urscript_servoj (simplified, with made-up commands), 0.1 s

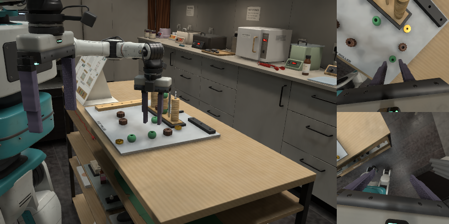R joints 130 52 -96 123 -56 97 -108, 318 -195 274, 0 0 -100, 0 -100 0, 128. L joints 73 66 -71 114 -95 96 -48, 410 311 87, 0 0 -100, 100 -8 0, 43. Torso joints 387. Base. Camera 655 -749 493, -16 93 -32, 98 18 3
right: servoj([2.2625, 0.9006, -1.6827, 2.1469, -0.9757, 1.6990, -1.8804])
right: rq_move(0)
left: servoj([1.2743, 1.1442, -1.2376, 1.9881, -1.6562, 1.6745, -0.8299])
left: rq_move(169)
set_torso([0.387])
set_base([0.000, 0.000, 0.0000])

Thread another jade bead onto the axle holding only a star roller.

right: servoj([2.2624, 0.8996, -1.6828, 2.1461, -0.9757, 1.6990, -1.8803])
left: servoj([1.2522, 1.1445, -1.2478, 1.9858, -1.6763, 1.6499, -0.8330])
set_base([0.000, 0.000, 0.0004])
